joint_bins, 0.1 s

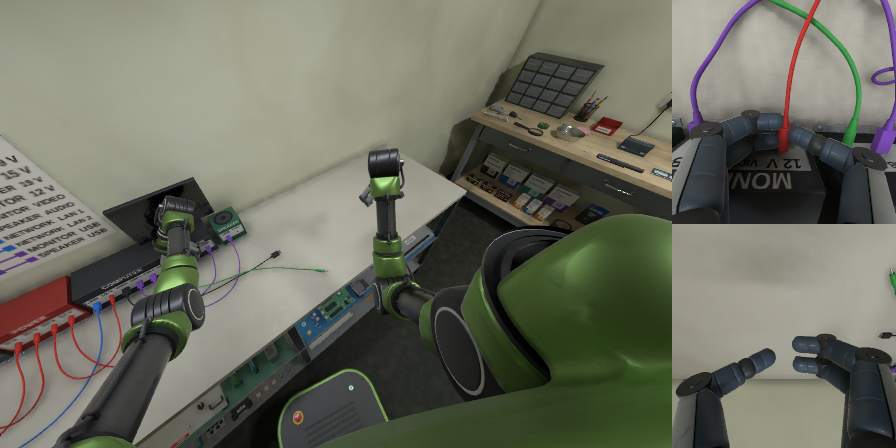R joints 16 24 118 -21 -103 -135, 584 -380 1046, 27 12 -96, -39 92 0, 16, tips 0 -17 130, 12 16 130, -12 16 130. L joints 0 48 45 -42 -104 -85, 701 291 883, -7 3 -100, -22 97 4, 5, tips 0 12 128, 12 -9 131, -12 -11 130. Torso joints 600. Base. Head -24 50. Camera 105 -32 1601, 58 -26 -77, -41 -91 0

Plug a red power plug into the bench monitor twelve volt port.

128 128 128 128 128 128 32 128 128 128 128 128 128 128 128 128 128 128 128 128 128 128 26 128 131 129 128 126 129 128 126 129 128 128 128 128 128 128
